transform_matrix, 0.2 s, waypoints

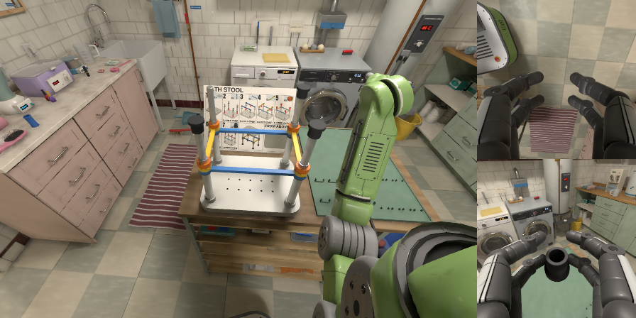R 555 -569 408, 65 -72 -25, -74 -67 0, 26, tips 18 -21 147, 18 21 146, -18 21 147, -18 -21 146. L 162 585 20, 0 0 -100, 26 97 0, 34, tips 18 25 146, 18 -25 146, -18 -25 147, -18 25 147. Base. Head -13 46. Camera 110 -18 671, 68 -16 -72, -23 -97 0
right matrix: 0.169 -0.744 0.647 0.555 -0.183 -0.668 -0.721 -0.569 0.968 0.004 -0.249 0.408; gripper: 0.026; thumb: 0.018 -0.021 0.147; index: 0.018 0.021 0.146; middle: -0.018 0.021 0.147; ring: -0.018 -0.021 0.146
left matrix: -0.967 0.257 -0.004 0.162 0.257 0.967 0.002 0.585 0.004 0.001 -1.000 0.020; gripper: 0.034; thumb: 0.018 0.025 0.146; index: 0.018 -0.025 0.146; middle: -0.018 -0.025 0.147; ring: -0.018 0.025 0.147
base: 0.000 0.000 0.000
head: -0.235 0.800

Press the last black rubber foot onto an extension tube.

right matrix: 0.169 -0.744 0.647 0.555 -0.184 -0.668 -0.721 -0.569 0.968 0.003 -0.250 0.408; thumb: 0.019 -0.021 0.147; middle: -0.018 0.014 0.145; ring: -0.018 -0.015 0.145
left matrix: -0.967 0.257 -0.004 0.162 0.257 0.967 0.003 0.585 0.005 0.002 -1.000 0.020; gripper: 0.035; thumb: 0.018 0.025 0.147; index: 0.018 -0.025 0.147
base: 0.002 0.006 0.000
